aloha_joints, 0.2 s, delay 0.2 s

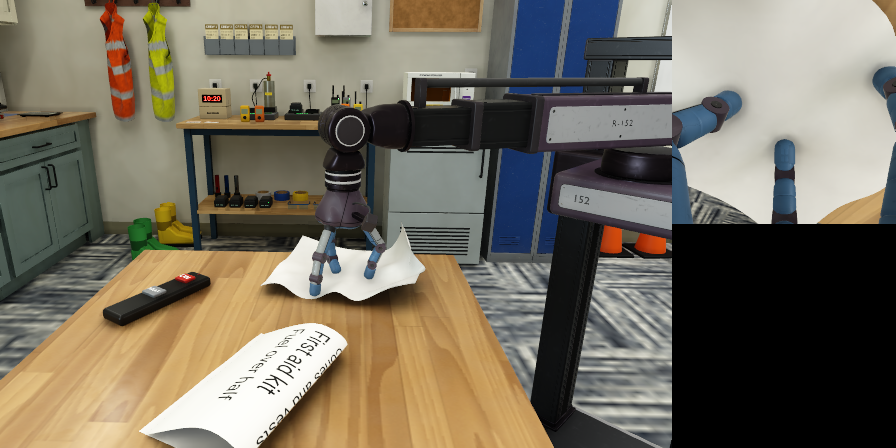R joints 27 88 88 0 -90 19, 597 -280 914, 0 0 -100, 69 -72 0, 82, tips 0 -45 147, 70 40 146, -18 11 146. Torso joints 680. Camera 1148 289 1260, -65 -69 -31, -73 68 1
[0.471, 0.088, 0.088, -0.004, -1.574, 0.340, 0.58, 0.000, -0.045, 0.147, 0.070, 0.040, 0.146, -0.018, 0.011, 0.146, 0.680]

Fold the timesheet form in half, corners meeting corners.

[0.471, 0.088, 0.088, -0.002, -1.573, 0.340, 0.54, 0.000, -0.037, 0.146, 0.069, 0.040, 0.146, -0.019, 0.010, 0.147, 0.680]
